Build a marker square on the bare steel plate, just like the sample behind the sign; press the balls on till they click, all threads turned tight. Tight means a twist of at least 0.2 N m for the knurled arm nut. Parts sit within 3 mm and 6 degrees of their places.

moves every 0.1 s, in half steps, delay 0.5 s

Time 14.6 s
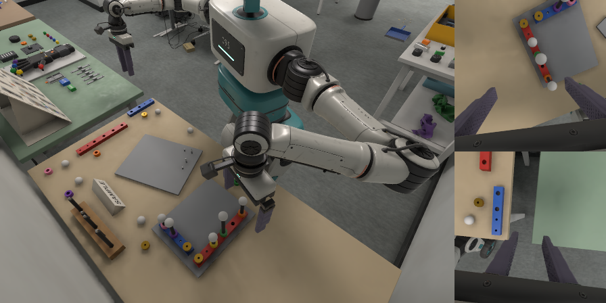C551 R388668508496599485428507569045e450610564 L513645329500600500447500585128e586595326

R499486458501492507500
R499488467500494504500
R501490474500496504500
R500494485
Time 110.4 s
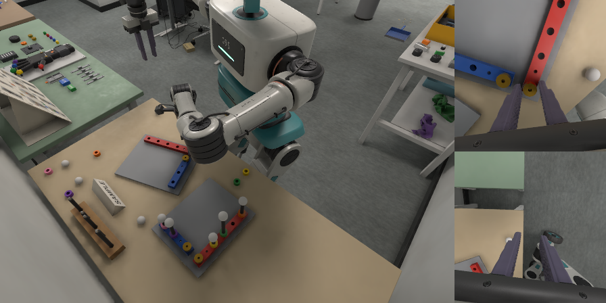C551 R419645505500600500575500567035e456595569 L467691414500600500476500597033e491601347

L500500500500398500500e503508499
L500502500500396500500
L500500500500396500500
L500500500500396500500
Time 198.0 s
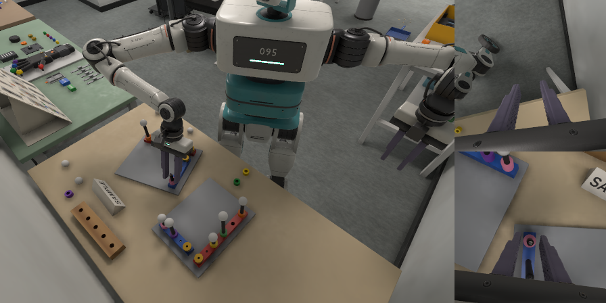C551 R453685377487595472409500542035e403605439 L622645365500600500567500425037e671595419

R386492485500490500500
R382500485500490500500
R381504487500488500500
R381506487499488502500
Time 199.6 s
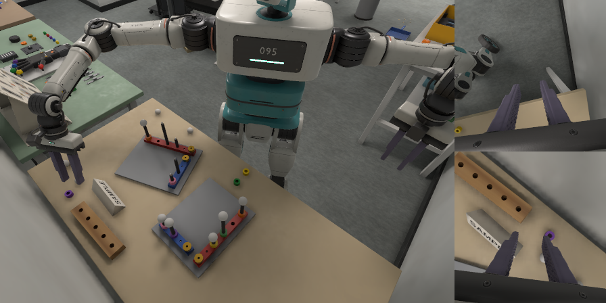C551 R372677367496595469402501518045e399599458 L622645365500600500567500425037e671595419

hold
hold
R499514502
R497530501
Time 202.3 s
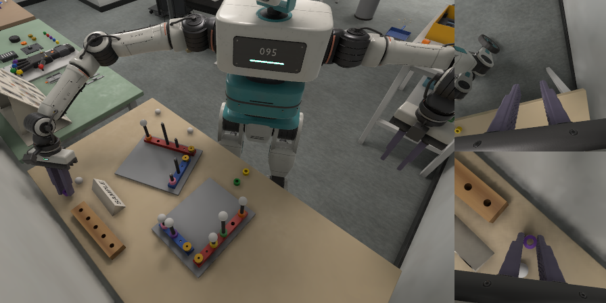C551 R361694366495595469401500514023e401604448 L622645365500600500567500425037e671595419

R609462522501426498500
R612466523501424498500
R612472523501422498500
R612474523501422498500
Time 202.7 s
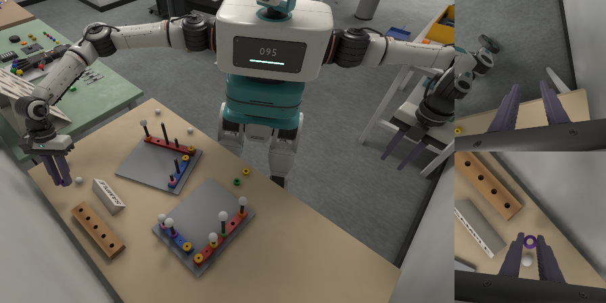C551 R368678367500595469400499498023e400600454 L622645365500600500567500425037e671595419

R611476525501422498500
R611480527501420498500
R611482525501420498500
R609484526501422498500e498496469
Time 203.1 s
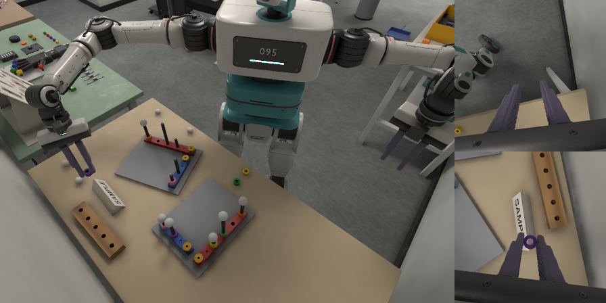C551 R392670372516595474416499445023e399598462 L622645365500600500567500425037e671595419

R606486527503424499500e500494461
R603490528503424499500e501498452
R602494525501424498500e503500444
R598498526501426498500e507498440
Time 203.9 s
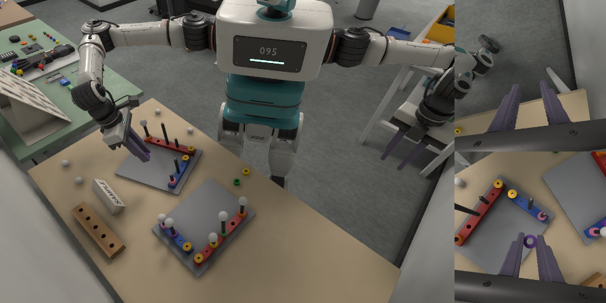C551 R439662384529595506521500402023e400597453 L622645365500600500567500425037e671595419

R507512503
hold
hold
hold
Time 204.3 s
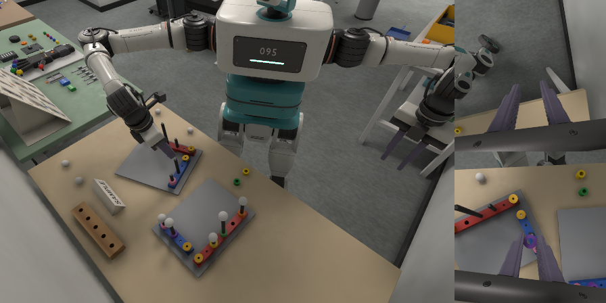C551 R456664388524595519561500421023e402597441 L622645365500600500567500425037e671595419

R500506500
R500512500
R500516500
R498516499
R500516500
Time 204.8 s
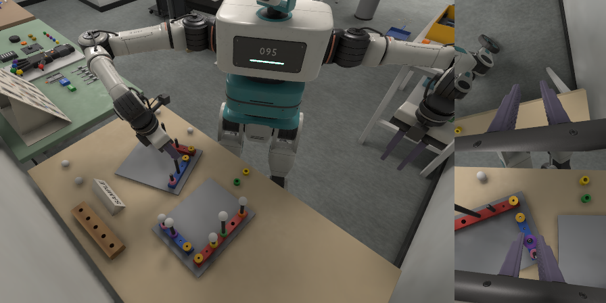C551 R458666389524595520565500424023e402598439 L622645365500600500567500425037e671595419

R501518498
R500520500
R500526500499500502500
R500542500
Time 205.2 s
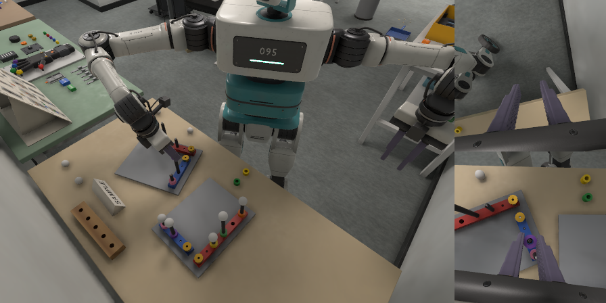C551 R458669388524595520564500424023e402599439 L622645365500600500567500425037e671595419

R500558500
R498568499
R500566500
R499548502
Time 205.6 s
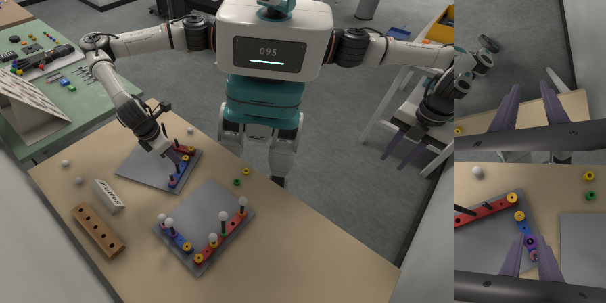C551 R458673388524595520564500424023e402600438 L622645365500600500567500425037e671595419

R500526500
R500510500e502498495
Re501496498
hold
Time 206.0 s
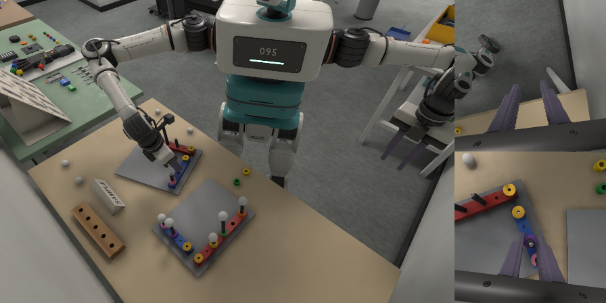C551 R458686388523595520565500424023e403604437 L622645365500600500567500425037e671595419

R500502500
R500502500500500500512
hold
hold
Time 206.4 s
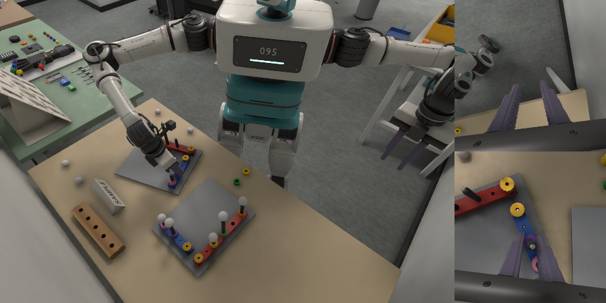C551 R458691388523595520565500424023e404606436 L622645365500600500567500425037e671595419

hold
hold
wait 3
R500484500
R500464500
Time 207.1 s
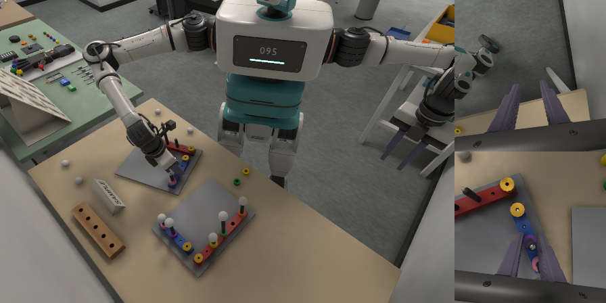C551 R458691388523595520565500424035e404606436 L622645365500600500567500425037e671595419

R498434499
R500410500
R500402500
R497410501500500500510
R479432502
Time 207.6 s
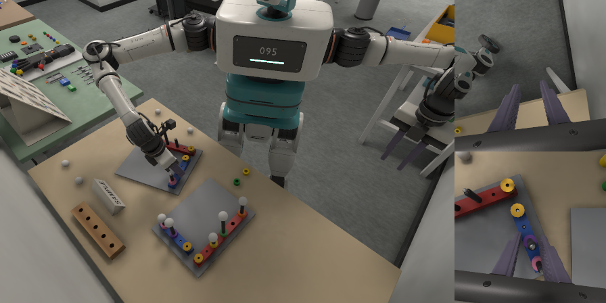C551 R458689388523595520564500424035e404605436 L622645365500600500567500425037e671595419

R452458505499504502500
R418478508498508505500
R390492511497508507500
R376504513494510508500
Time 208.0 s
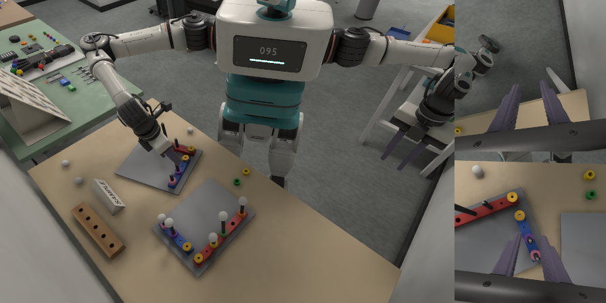C551 R458670388523595519564500423035e402600439 L622645365500600500567500425037e671595419

R372512513494510508500
R370516513494510508500
R371520511495512511500
R372524513495512511500
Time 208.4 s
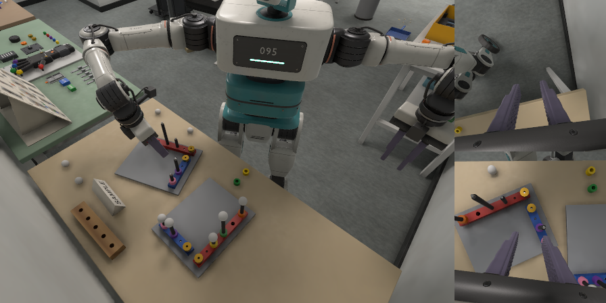C551 R447661389522596517562500422045e401597446 L622645365500600500567500425037e671595419

R372526513495510511500
R372528513495510511500
R373530512495510511500
R374534512495510511500
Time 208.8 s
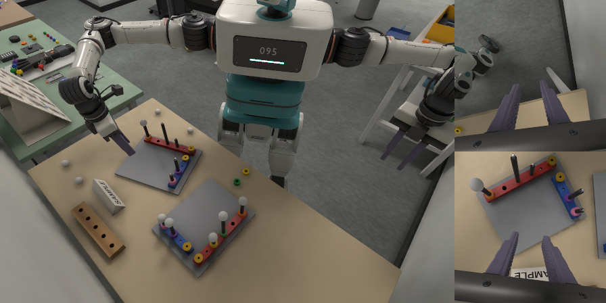C551 R416664393517598511555499416045e399597460 L622645365500600500567500425037e671595419

R375538511495510511500
R375544511495510511500
R382548509495510511500e500506456
R401550507495508511500
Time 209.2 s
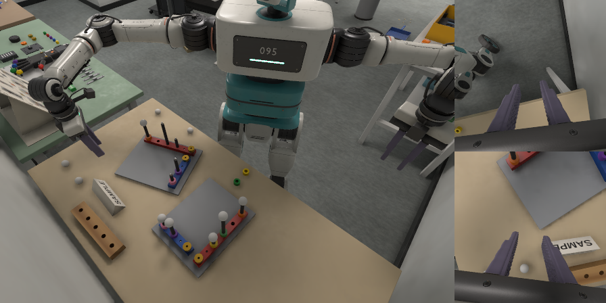C551 R387669396511599506547500412045e400597464 L622645365500600500567500425037e671595419

R422546503496506509500
R452540501
R477528497500502504500
R493516497
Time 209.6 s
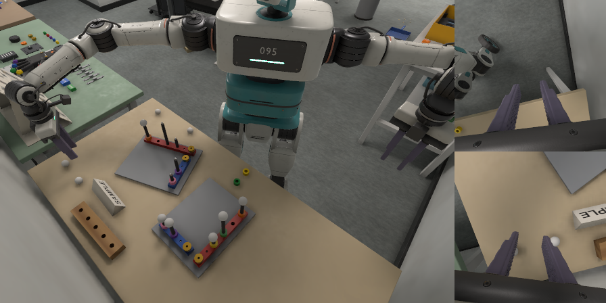C551 R360678399505600502540500409045e399599460 L622645365500600500567500425037e671595419

hold
hold
hold
R499514497
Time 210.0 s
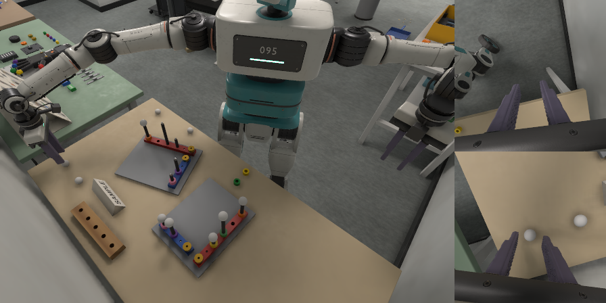C551 R345687401501600500537500407045e400603449 L622645365500600500567500425037e671594419

R499528497
R501536498
R500536500
R500528500
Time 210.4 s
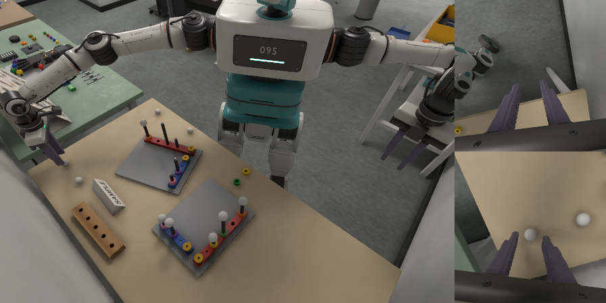C551 R345689401500600500536500407045e401603447 L622645365500600500567500425037e671594419

R501518498
R500508500
R500502500
hold
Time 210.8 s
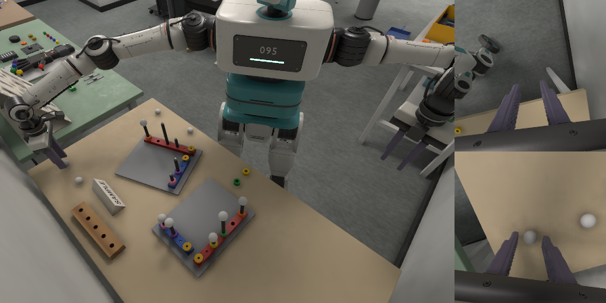C551 R345695400500600500536500407045e401606445 L622645365500600500567500425037e671594419

R500500500500500500460
R500500500500500500460
R500500500500500500460
R500500500500500500468
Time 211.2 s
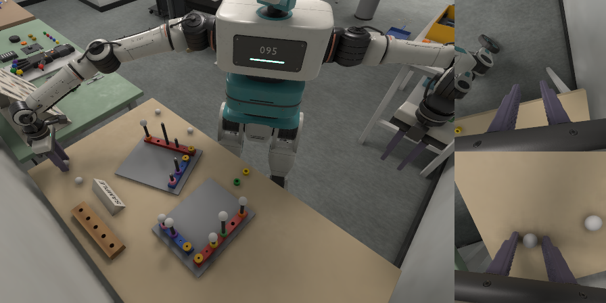C551 R345698400500600500536500407045e402608443 L622645365500600500567500425037e671594419

hold
hold
hold
hold
hold
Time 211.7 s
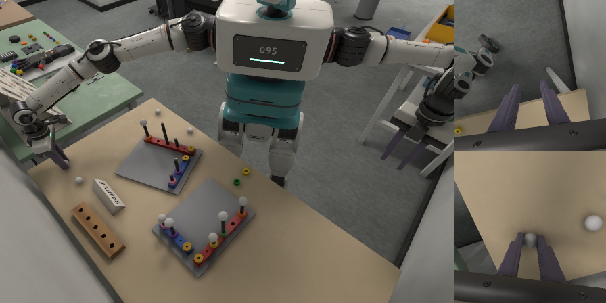C551 R345698400500600500536500407026e402608443 L622645365500600500567500425037e671594419

hold
R501486498
R505470498
R521456496
R545450492
R574450487
R598454482
R613460478499500497500
R619464474
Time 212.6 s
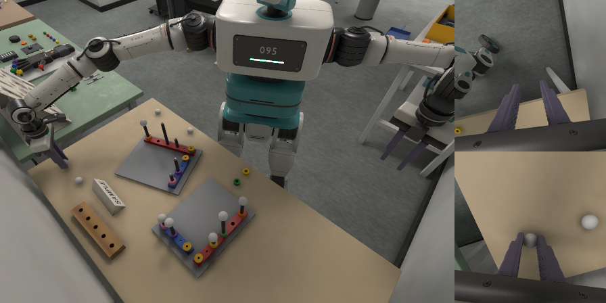C551 R345695400500600501536501407025e401606445 L622645365500600500567500425037e671594419

R621468473
R623472473
R624476476
R625478474
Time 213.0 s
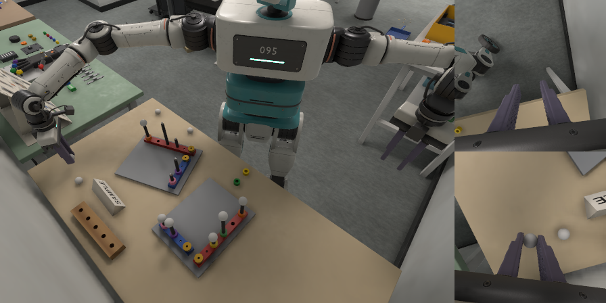C551 R360684397499600500536501407025e399599459 L622645365500600500567500425037e671594419

R626480472
R623482473501502498500
R625486474e501498448 Le500502500
R625490474e501496437
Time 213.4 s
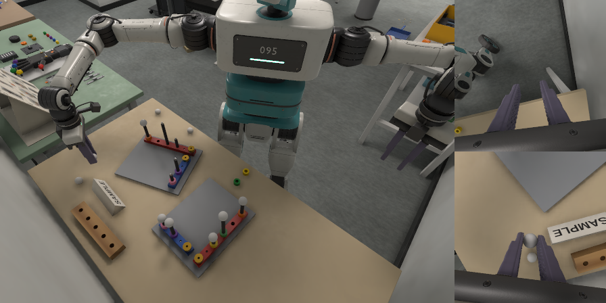C551 R386677391499600500536500407025e400597465 L622645365500600500567500425037e671594419

R623494473e507500429
R618500475e514504419
R603508480e514502428
R583518484
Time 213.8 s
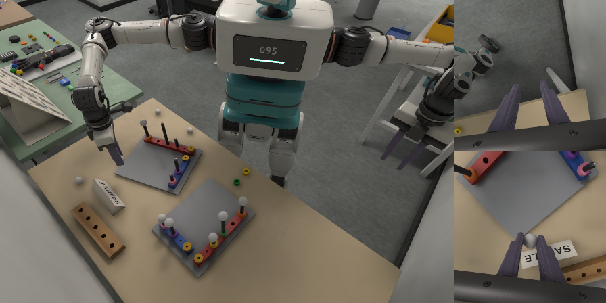C551 R413672386499600500535500406025e399598460 L622645365500600500567500425037e671594419

R553522488
R527522494
R510514498
hold
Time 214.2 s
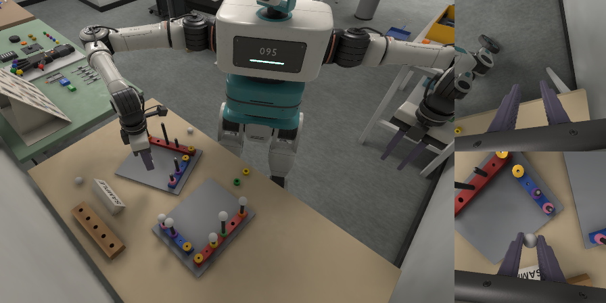C551 R440671380499600500535500406025e401598443 L622645365500600500567500425037e671595419

hold
hold
R499506502
R499512502
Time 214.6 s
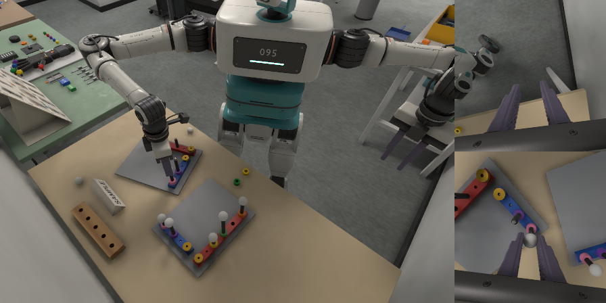C551 R453675377500600500535500406025e404600434 L622645365500600500567500425037e671596419

R500512500
R499510497
R496510498
R496510498
R500514500
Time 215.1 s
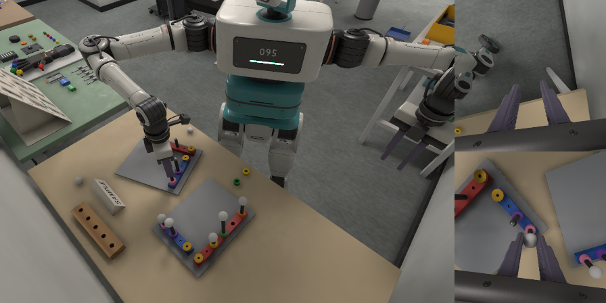C551 R453676378500600500535500406025e404600434 L622645365500600500567500425037e671596419

R502514501
R502510501
hold
hold
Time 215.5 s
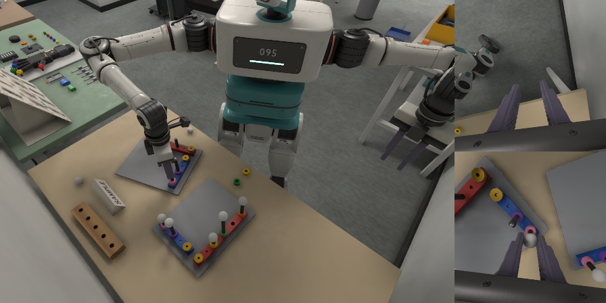C551 R453678377500600500535500406025e404601433 L622645365500600500567500425037e671596419

R497512501
R497520503
R498526505
R498530505
